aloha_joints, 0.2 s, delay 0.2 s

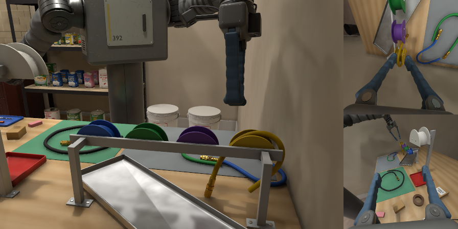R joints -45 26 72 126 -81 95 -89, 259 -440 1060, 73 64 -22, 66 -75 1, 124. L joints 101 6 -102 50 123 -81 110, 744 -2 1051, 32 -18 -93, -62 70 -35, 25. Camera 1157 -329 1191, -86 40 -32, 43 90 0
[1.764, 0.101, -1.773, 0.874, 2.148, -1.414, 1.919, 0.20, -0.777, 0.446, 1.265, 2.199, -1.410, 1.656, -1.550, 1.00]

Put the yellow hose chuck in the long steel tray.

[1.850, 0.209, -1.880, 1.229, 1.951, -1.316, 2.083, 0.21, -0.777, 0.445, 1.265, 2.201, -1.410, 1.655, -1.548, 1.00]
